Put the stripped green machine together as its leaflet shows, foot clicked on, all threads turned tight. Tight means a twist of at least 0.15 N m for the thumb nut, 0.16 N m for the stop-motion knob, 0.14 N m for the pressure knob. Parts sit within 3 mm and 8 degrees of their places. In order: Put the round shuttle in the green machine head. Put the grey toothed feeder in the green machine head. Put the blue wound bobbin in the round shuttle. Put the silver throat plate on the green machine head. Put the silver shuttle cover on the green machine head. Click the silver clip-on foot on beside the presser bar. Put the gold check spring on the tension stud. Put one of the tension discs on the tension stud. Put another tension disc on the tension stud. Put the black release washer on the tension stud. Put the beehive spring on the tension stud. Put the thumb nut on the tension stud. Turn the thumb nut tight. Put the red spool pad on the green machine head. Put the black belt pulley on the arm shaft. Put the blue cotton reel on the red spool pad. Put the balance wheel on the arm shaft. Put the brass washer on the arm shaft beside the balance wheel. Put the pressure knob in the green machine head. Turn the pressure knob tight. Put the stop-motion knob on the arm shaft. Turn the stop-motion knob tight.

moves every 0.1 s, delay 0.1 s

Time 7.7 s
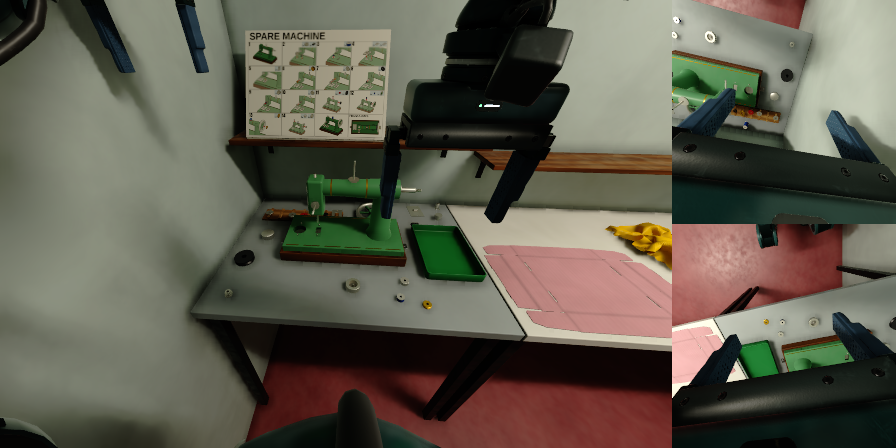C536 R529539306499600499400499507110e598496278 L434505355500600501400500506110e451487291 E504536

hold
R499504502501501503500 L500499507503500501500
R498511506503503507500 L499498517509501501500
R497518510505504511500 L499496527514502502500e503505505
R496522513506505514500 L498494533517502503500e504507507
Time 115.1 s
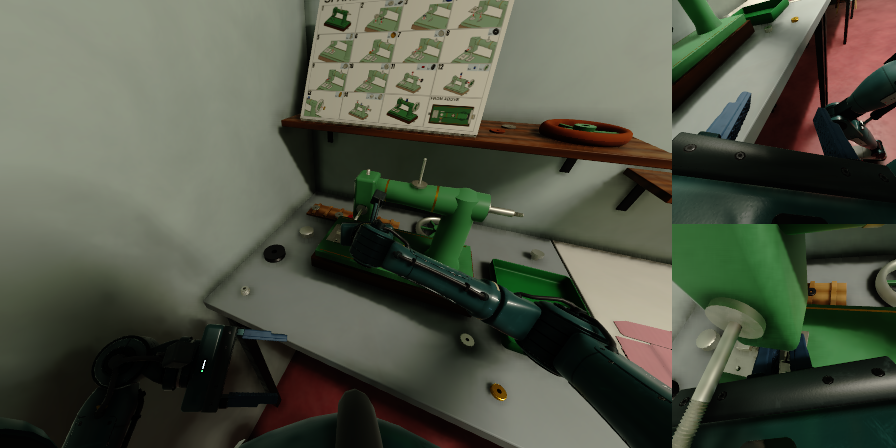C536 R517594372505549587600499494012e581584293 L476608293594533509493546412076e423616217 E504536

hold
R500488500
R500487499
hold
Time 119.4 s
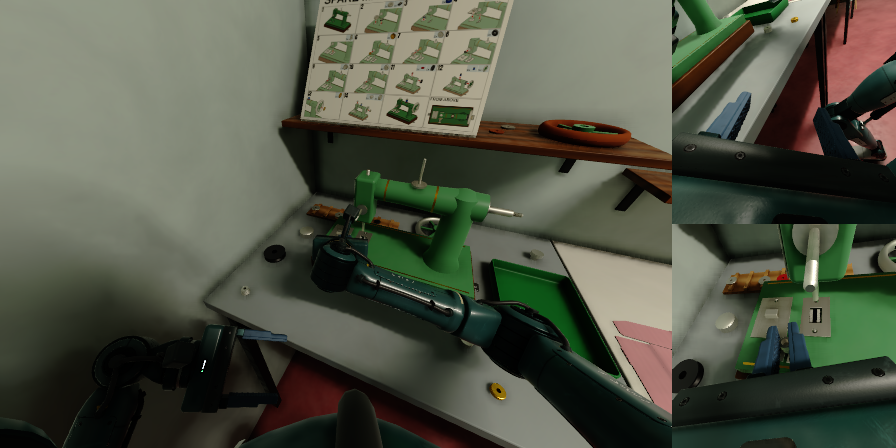C536 R505596362513547587599499486011e569588294 L476608293594533509493546412076e423616217 E504536

R500504500
R500504500
R500504500
R500503500
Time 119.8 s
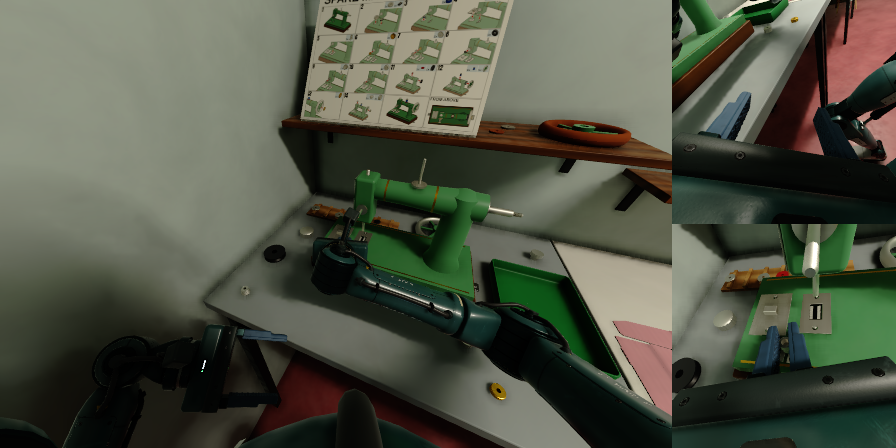C536 R505597362512547587599499486011e569588294 L476608293594533509493546412076e423616217 E504536

hold
hold
R500502500499500500510
R500502500499500500506
R500502500500500500500
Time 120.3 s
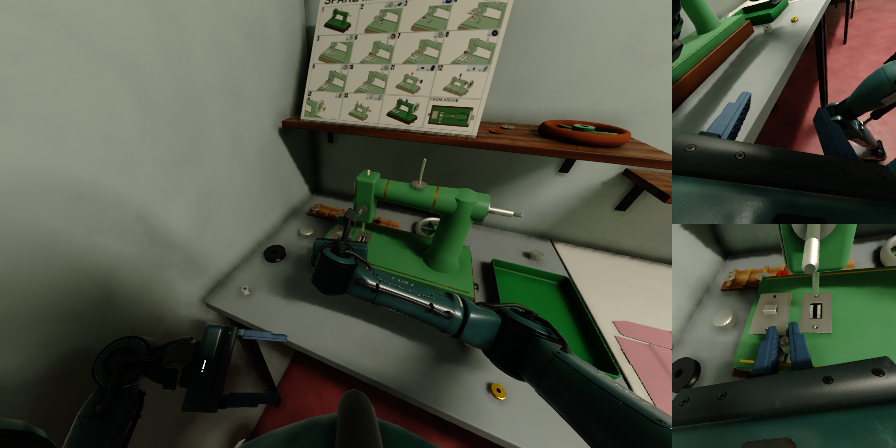C536 R505598362512548587599499486017e569588294 L476608293594533509493546412076e423616217 E504536

hold
hold
hold
R500488494
R501479487498498500500 L501500502
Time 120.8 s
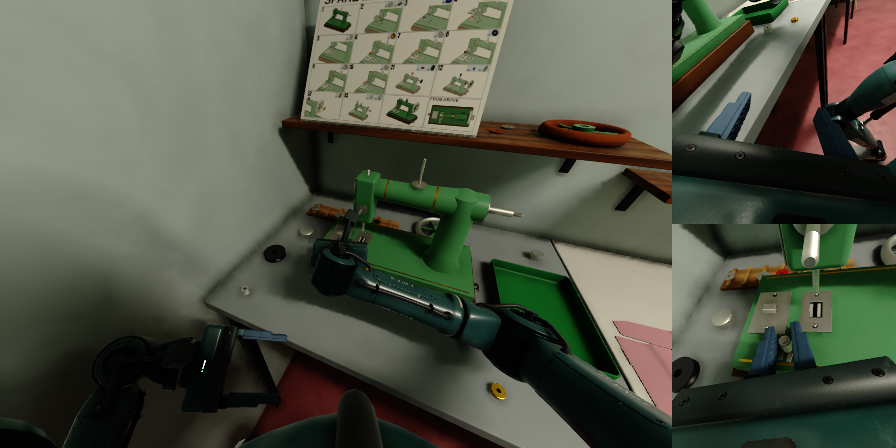C536 R505598362512548587599499486017e569589294 L476608293594533509493546412076e423616217 E504536

R505480480494493501500 L505497512498500500500
R512489476490489502500 L509494523495499500460
R518495474489487503500 L513492535493499500460
R521499473488486503500 L516490542492499500460e505507554
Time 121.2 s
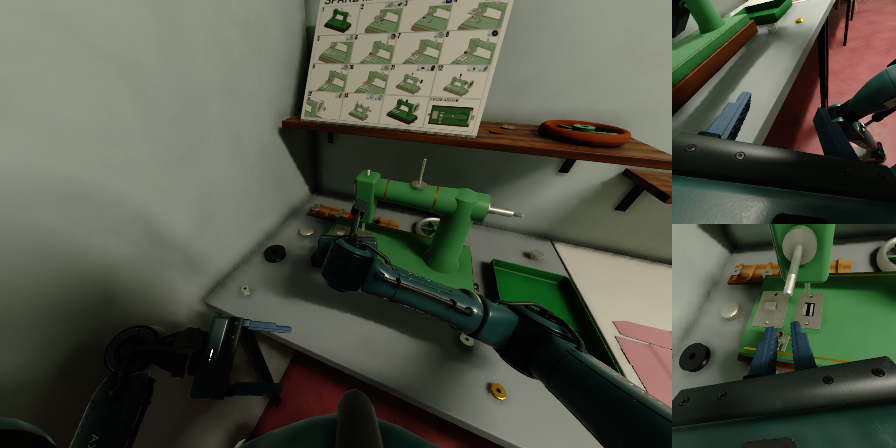C536 R507591354504554584600500495017e574587294 L478607298594533509493543410075e423617224 E504536

R524503473488485504500e541503479 L517488545491498501460e509504558
R526507473489485504500 L518487546491498501468e511500556
R527511473490485505500 L518487545491498500500e511496554
R528513472489485505500 L518487546491498500500e513492552
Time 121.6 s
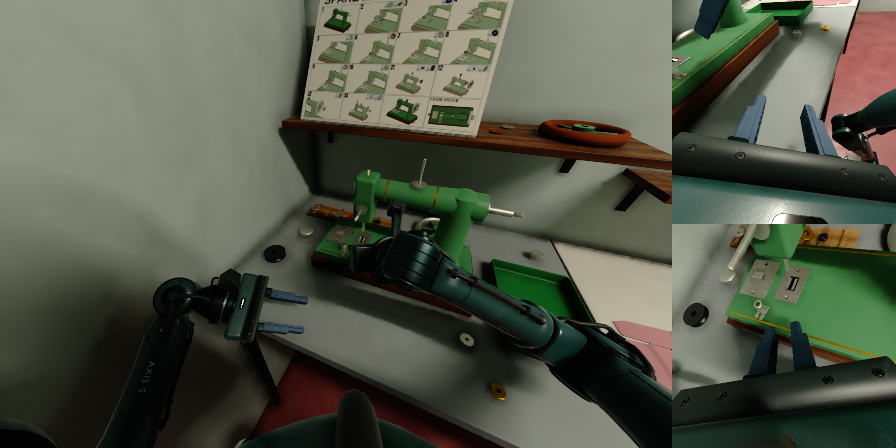C536 R516591344486566574599506514017e592588285 L484603314594535507494533406043e426619247 E504536

R528515471489486505500 L518488545491498501500e514489549
R527515470489486504500 L518487545491498501500e514485548
R525515470490486503500 L519486545490497501500e515482546
R522514473492487503500 L519487544491497501500e516480543
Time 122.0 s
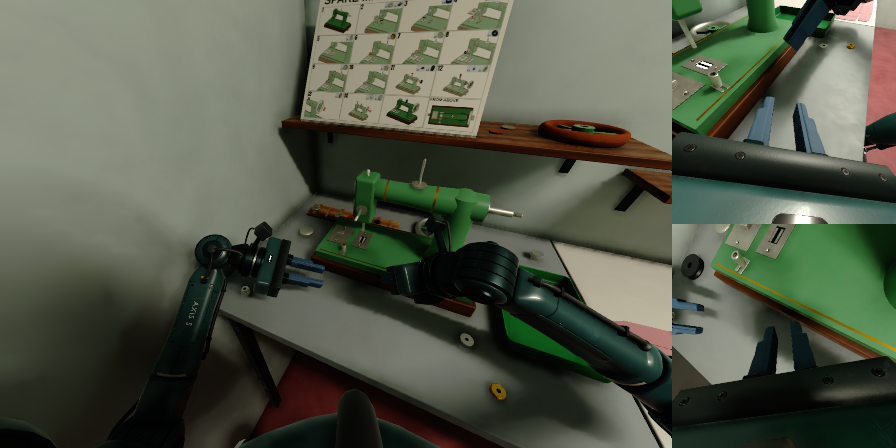C536 R529598330465575555592517535017e611585269 L493597336593536503497518402025e432614270 E504536

R518511477494489502500 L517488541491498500500e516478539
R514508482496491500500 L515489536492498500500
R507504490 L513493528493498501500
R503502497499498500500 L511498519495499501500
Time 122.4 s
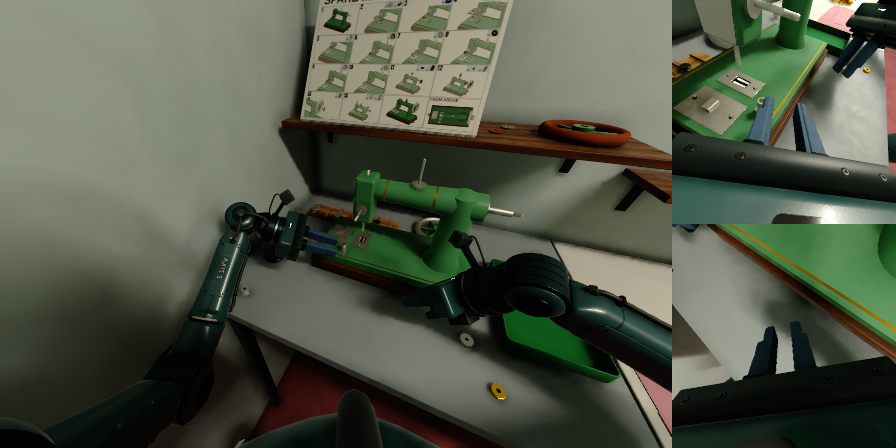C536 R536602321455578543585523546017e622578257 L499592352593537501499506400025e438605287 E504536

L506500510
hold
L500500500500499500500
hold
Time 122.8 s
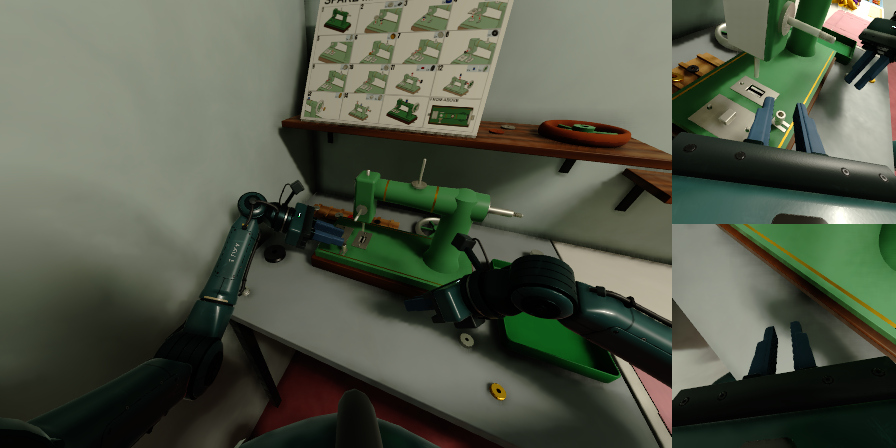C536 R538603319454579540584524549017e623577255 L503591359592538500500500400025e440601291 E504536

R500500500
L500501500500501500500
L504506499500506499500
L508512499500510499500
